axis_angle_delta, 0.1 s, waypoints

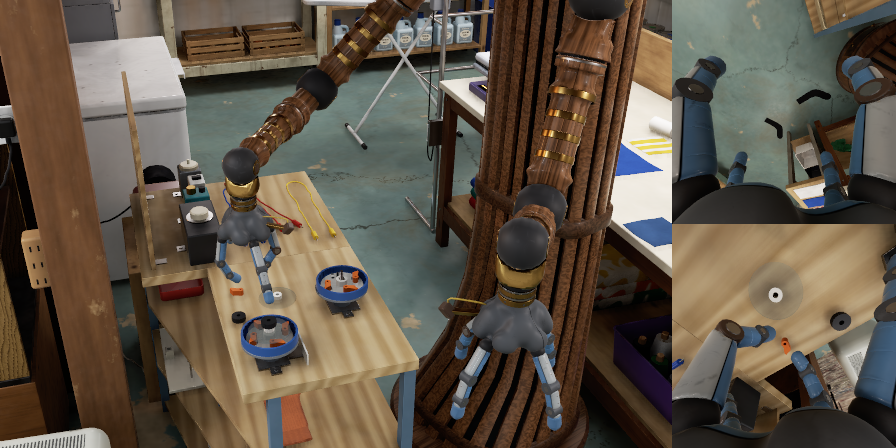R 689 -181 67, -1 0 -100, 98 -20 -1, 40, tips 0 -30 179, 146 0 157, 0 30 179, -144 0 159. L 586 542 178, 0 0 -100, 0 -100 0, 195, tips 0 110 179, 110 0 179, 0 -110 179, -110 0 179. Base. Camera 1429 1243 1089, -50 -72 -49, -82 58 -1

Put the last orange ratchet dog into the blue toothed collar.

right position: 1.7 -2.0 -1.3; rotation: -0.43 -0.83 -0.35 0.5; gripper: 4.0; thumb: 0.0 0.0 0.0; index: -0.1 0.0 0.1; middle: 0.0 0.0 0.0; ring: -0.2 0.0 -0.1
left position: 0.0 0.0 0.0; rotation: 0.27 -0.96 0.04 0.1
base: 0.0 0.0 0.0
